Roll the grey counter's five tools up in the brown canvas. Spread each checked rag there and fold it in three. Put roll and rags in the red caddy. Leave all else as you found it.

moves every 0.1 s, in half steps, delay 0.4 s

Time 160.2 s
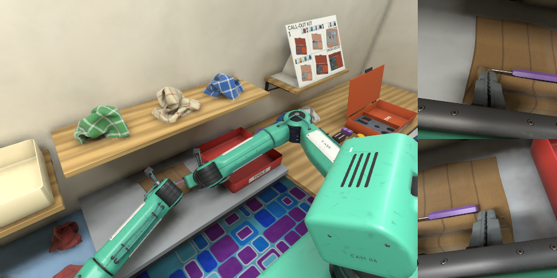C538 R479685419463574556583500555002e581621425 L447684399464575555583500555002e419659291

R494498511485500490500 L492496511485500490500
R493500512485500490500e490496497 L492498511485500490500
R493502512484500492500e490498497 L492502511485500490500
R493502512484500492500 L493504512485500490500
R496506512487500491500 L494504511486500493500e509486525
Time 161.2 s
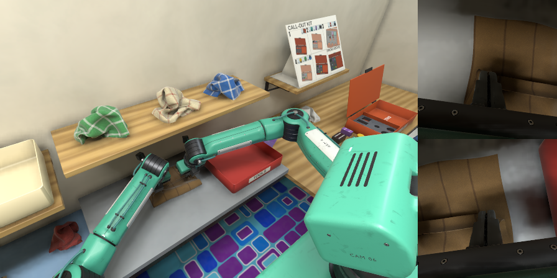C538 R475685426479592532583500555002e577619424 L443685406479592532583501555002e422652303

hold
hold
hold
hold
hold
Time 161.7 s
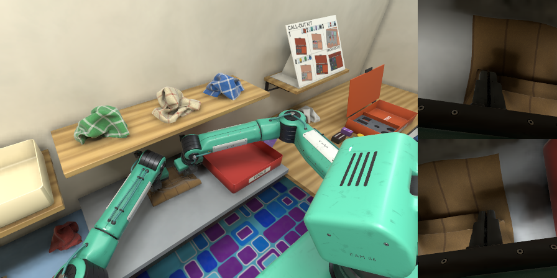C538 R474686427482594528583500555002e575620424 L442686407482594527583500555002e423652305

R503498499498500499500 L501498498498500499500
R502500501496500498500 L501498498496500498500
R502500501493502496500 L500498500493500496500
R501500498488502493500 L500500500490500493500
R500500500485500490500 L500500500485500490500
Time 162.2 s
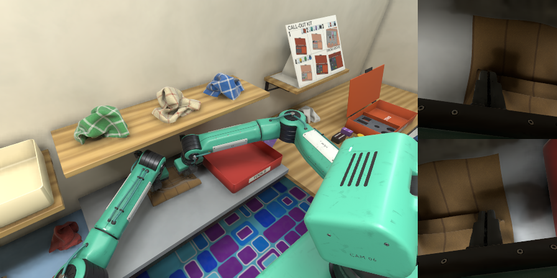C538 R474686427482595527583500555002e576620424 L442686407482595527583500555002e423652305

R499502502483500489500 L500500500483500489500
R502502501483500489500 L501500503481500488500
R503502499481500488500 L502500501481500488500
R501500498481500488500 L501500498481500490500
R500500500483500489500 L500500500483500489500
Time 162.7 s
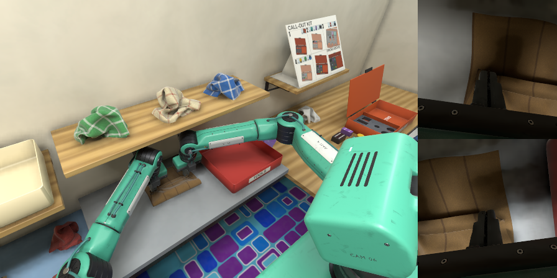C538 R474687427488598518584500555002e573621423 L442686407489598518583500555002e425651308

R502500501485500490500 L500500500485500490500
R503500499489500492500 L501500498488500493500
R501500498494500494500 L501498498493500496500
R501498498496500498500 L501498498496500498500
R503498499498500499500
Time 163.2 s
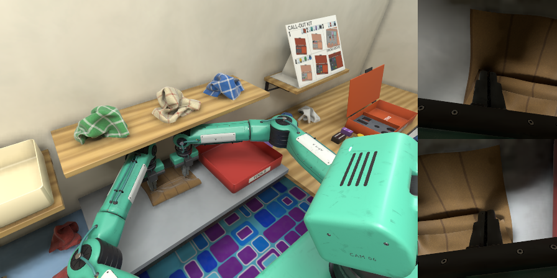C538 R474688427499600500584500555002e568624421 L442687408500600500583500555002e429649315

hold
hold
hold
hold
R501498498500500500522 L501498498500500500522
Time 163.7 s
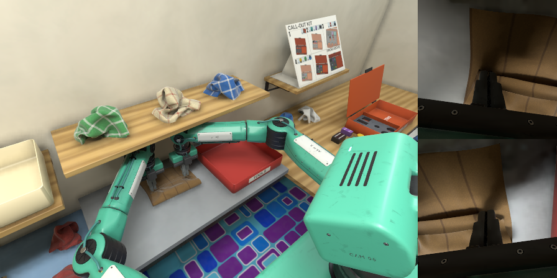C538 R474688428503600495584500555002e565625419 L442687408503600495583500555002e432648318

hold
hold
hold
hold
hold
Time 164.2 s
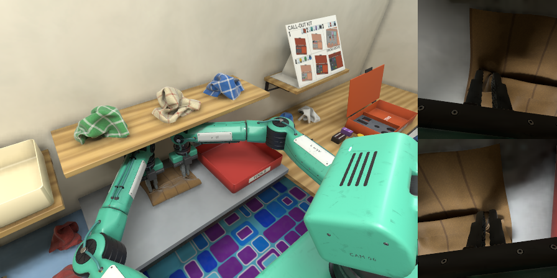C538 R474688428503600495584500554018e565625419 L441687408503600495583500555024e432648318

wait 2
R503498499502500501500 L501496498502500501500
L501496498505500503500
R501496498504500502500 L502496496511502508500
R501496498505500503500 L502494496519502512500
R502496496508500506500 L499490497524502515500
R504494497511500508500 L499490497527502517540e474504464
R503492499513500509500 L502490496527506517540
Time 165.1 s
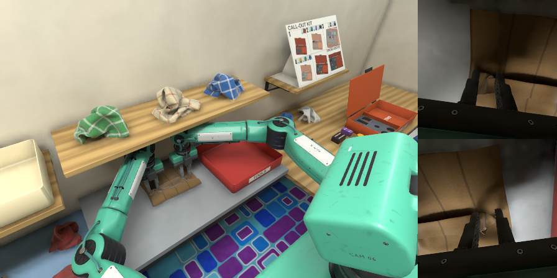C538 R474688428503600496584500554024e565625419 L441687408502600497583500555024e431648318

R502492501515500510500 L504488497526510516540
R502492501517500511500 L507490499521518511540
R503494499519500510500 L510492498518524509540
R503492499518500509500 L512494499513528509500
R503490499517498511500 L513494500511532508500
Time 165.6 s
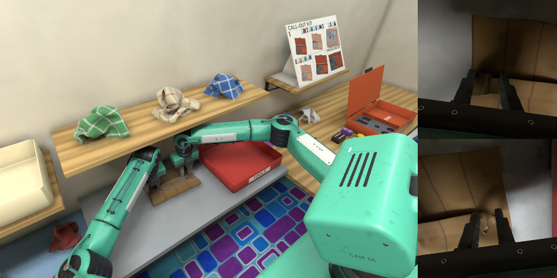C538 R474687428497600505584500555024e569623421 L441685407488597519585500552047e424650308

R505490503517498511500 L513494500511534508500
R509488505517500511506 L513494500511532508500
R512484504517500511500 L514492499512532507500
R515482506517500511500 L514492499512534507500
R517482507515500510500 L514494499511532508500
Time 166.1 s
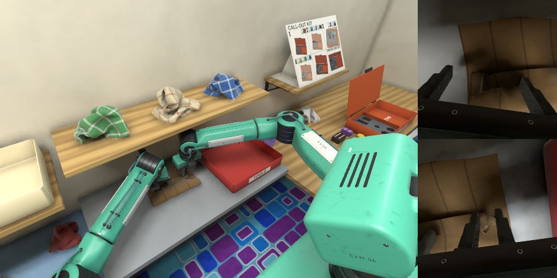C538 R474685428485596523583500555024e575620423 L444683408486591539596502528104e420652299

R518480509513500509500 L518494500510532507500
R519480510513500509500 L518496500506534506500e496498491
R519480510513500509500 L520496501501534503500e496490498
R521482511514500507500 L523498503496534503500
R523482512512500507500 L524498506493534501500
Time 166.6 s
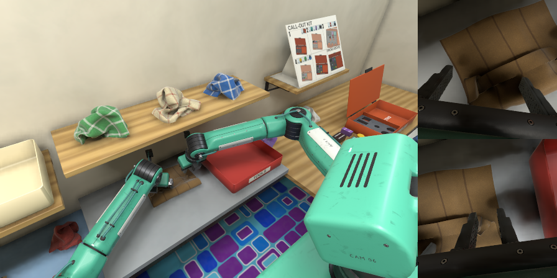C538 R478681430476590537583500555030e583617425 L448682408494585552600509497104e418653293

R522484514508500506500 L524500506490534502500
R522488514506500506500 L525498504490534502500
R522490514505500503500 L525498504490532502500
R523490517504500502500 L523500503490532502500
R522492514504500502500 L523500503488534501500
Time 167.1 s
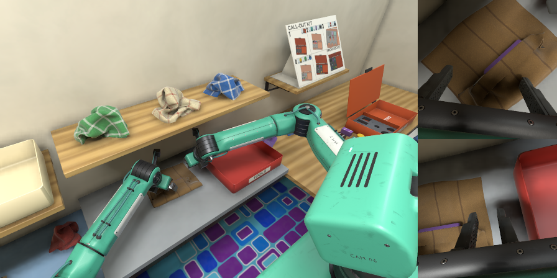C538 R483676433469583547583500555030e591615427 L454682409509586549593510464104e418651296

R522492514 L524500501488534501500
R518492514502500501500 L524498501490532502500
R515494510502500501500 L521500502490532502500
R512496507502500501500 L519500503491528500500
R507496504 L515498501493522501500
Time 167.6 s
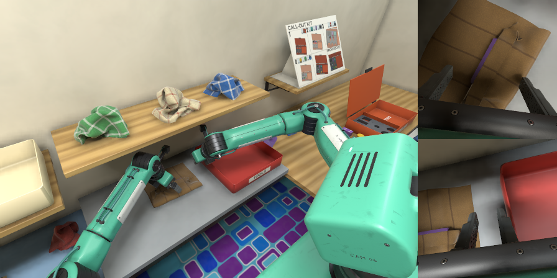C538 R489674438467580550583500555030e598614428 L460682410522591535576506436104e422648304

R504496502 L510498498496516503500
L505498498499508502500
hold
R501498498 L501498498500500500500
hold
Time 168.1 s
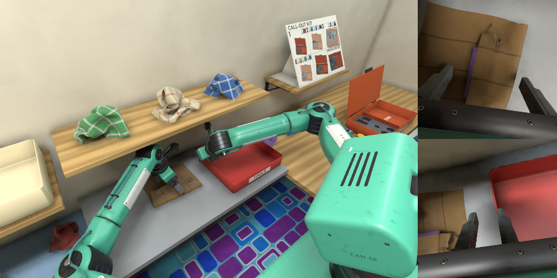C538 R492673441466579551583500555030e601614428 L465682411528594521558501419104e426647311

hold
L501500498500500500492
L502502496
L504506497
L505510498e503500504
L510514498
L510514498
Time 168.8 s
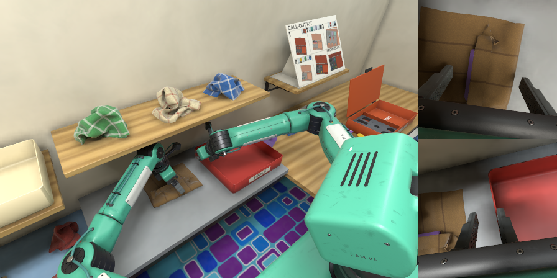C538 R492673441466579551583500555030e601614428 L465682412528594519555500416103e426647312

L506516497498500499500
L503512499
L503508499
hold
L501500498
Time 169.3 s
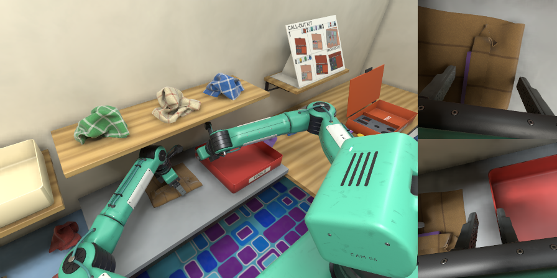C538 R492673441466579551583500555030e601614428 L467686411528594519555500416096e427648312

hold
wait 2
L502498496502500501496
L503498495
L501498494500500500496
L504498493
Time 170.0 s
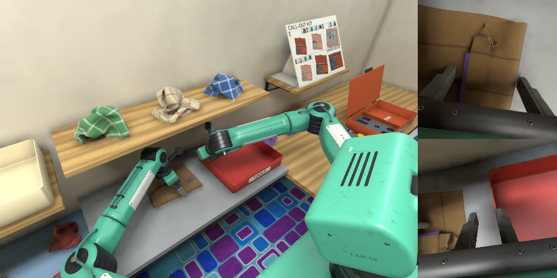C538 R492673441466579551583500555030e601614428 L467688412529594518555499416096e427649312

L504498493500500500496
L504498493
L505500491501500498496
L504502493
L504502493500500500496
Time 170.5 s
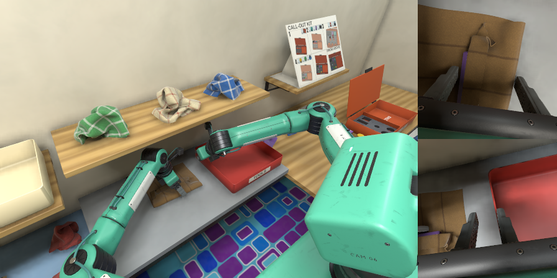C538 R492673441466579551583500555030e601614428 L468688411529594519555500416088e427649311

hold
L503500495500500500496
L503500495500500500496
L504500493500500500496
L504498493500500500496
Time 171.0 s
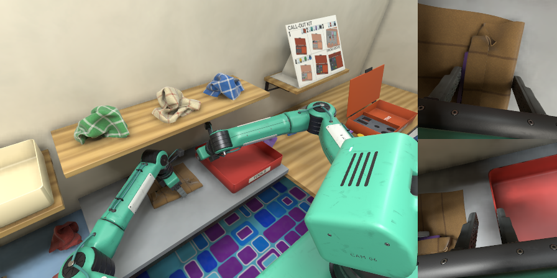C538 R492673441466579551583500555030e601614428 L469689409529594519555500416077e426650310

L503498495502500501496
L503498495502500501496
L503498495500500500496
L503498495500500500496
L503498495
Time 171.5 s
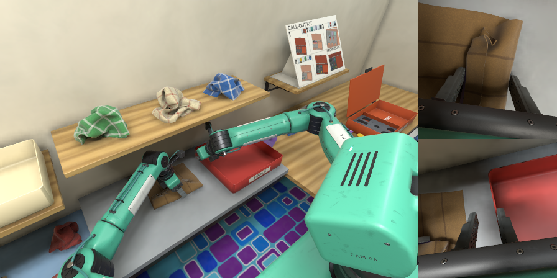C538 R492673441466579551583500555030e601614428 L470689408529594519555500416067e426650309

L503498495500500500496
hold
hold
hold
hold
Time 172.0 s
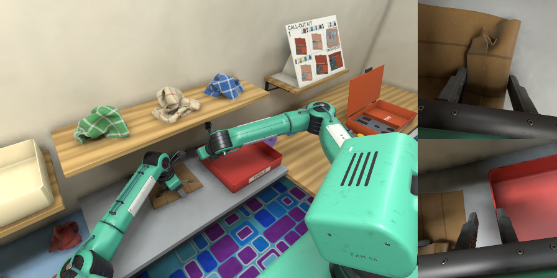C538 R492673441466579551583500555030e601614428 L470689407529594519555501416064e425650309

L501496498497500501510
L502494496497500501505
L501494498
L501492498
L501494498500500500482
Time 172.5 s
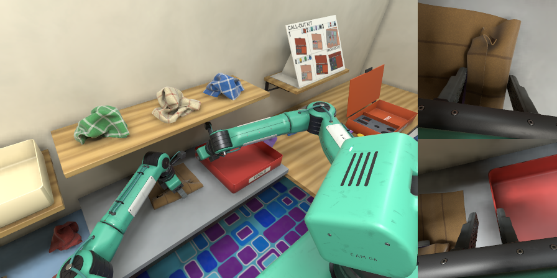C538 R492673441466579551583500555030e601614428 L470689407529594519555500416064e425651309

hold
hold
hold
hold
L501500498
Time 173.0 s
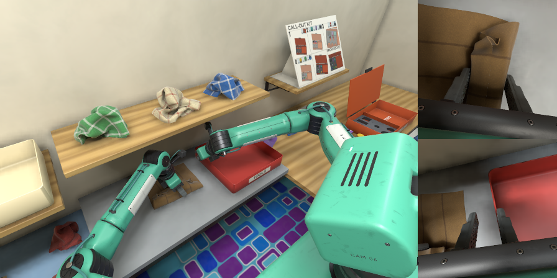C538 R492673441466579551583500555030e601614428 L470688407529594518555499416051e425650309

L501502498
L501504498500500500497
L501504498
hold
hold
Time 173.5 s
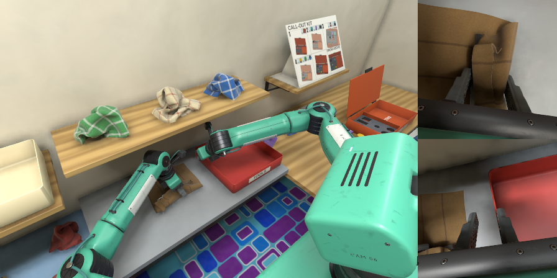C538 R492673441466579551583500555030e601614428 L470688407528594518555499416051e425650309

L501502498
hold
hold
hold
hold
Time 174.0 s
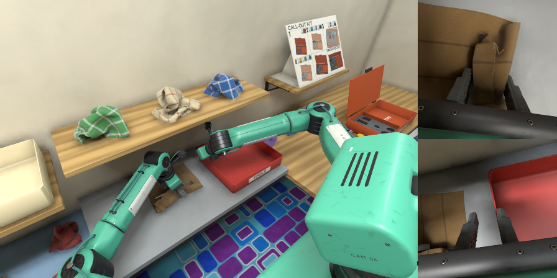C538 R492673441466579551583500555030e601614428 L470689407529594518555499416049e426650309

L501500498502500501507
hold
hold
hold
hold
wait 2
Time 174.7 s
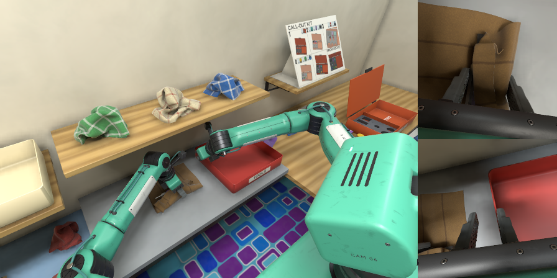C538 R492673441466579551583500555030e601614428 L470690407528594518555500416055e426651309

hold
hold
hold
hold
hold
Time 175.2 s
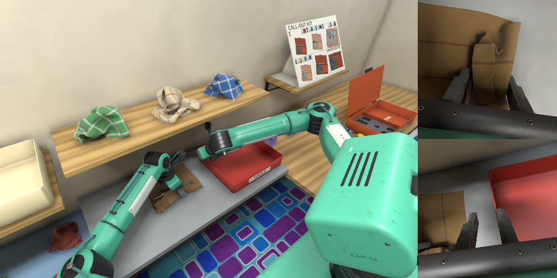C538 R492673441466579551583500555030e601614428 L470690407528594519555500416055e425650309

hold
hold
hold
hold
hold
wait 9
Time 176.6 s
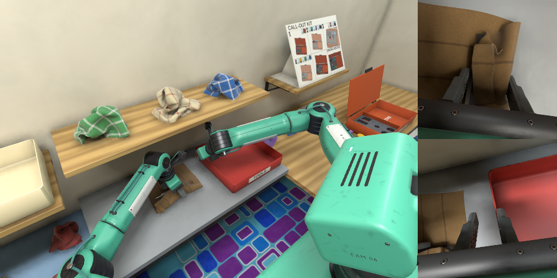C538 R492673441466579551583500555030e601614428 L470690407528594519555500416055e425650309

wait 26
L500498500500500500505
L499496502500500500510
L499496502
L499498502
hold
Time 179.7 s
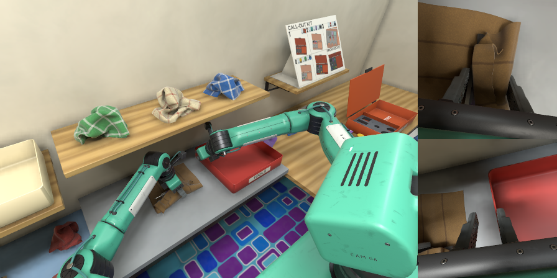C538 R492673441466579551583500555030e601614428 L470690407528594519555500416055e425650309

hold
hold
hold
hold
hold
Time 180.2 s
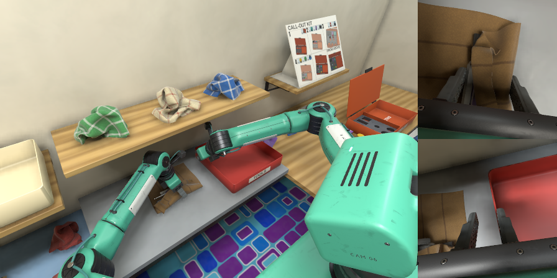C538 R492673441466579551583500555030e601614428 L470689408528594518555500416065e426650310

hold
R501498498502500501490 L499496497501500498507
R502498496
L497492496503498495500
R503498495498500499500 L496486495506498492500
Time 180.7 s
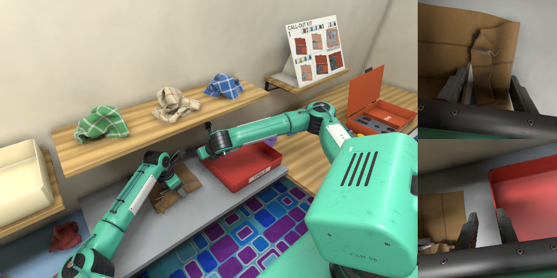C538 R492673441466579551583500555030e601614428 L470689408528594518555500416066e426650310

L492480494509498491500
R502498492 L491478491510496489500
R503498490498502499500 L489478490512494490500
R502498492 L488476489514492491468
R502498492 L488478489513486493500
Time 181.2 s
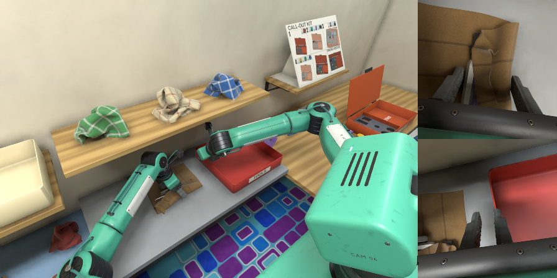C538 R492673440466579551583500555020e601614428 L469688408532592521556500417073e425651308

R504498493 L489482487511480497500
R504498493498500499500 L490486485509474500500e483496468
R504498493e494496499 L491488484505470503500
R502498492498500499500e494494499 L489492483504466505500
R502498492 L489494483505464503500
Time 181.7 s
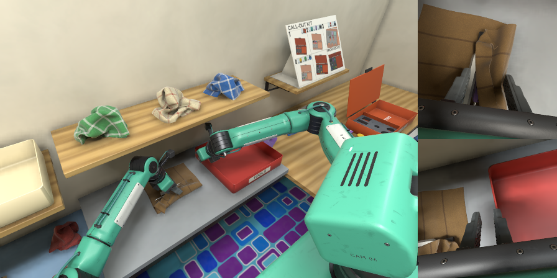C538 R493673439467580551584500555020e601614428 L466682405537587534562504422041e420653299

R504498493498500499500 L490494481505466503500
R504498493 L489492483504466505500
R503500490498500499500 L487492482504464505500
R499502488 L488494480504464505480
R494502486497500496500 L490496481503466504500
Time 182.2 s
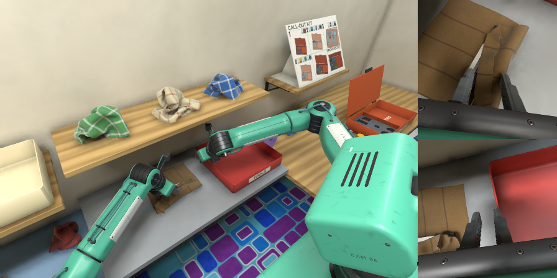C538 R493673437468581549584500555020e601613428 L463680401523584549582510444041e416652290

R490502481496500495500 L491496482500466500500
R485504476495500497500 L491498482497466496500
R484506474495500497500 L493500483497466494500
R485506472495500497500 L495500484495466493500
R484506471495500497500 L497500485495466493500
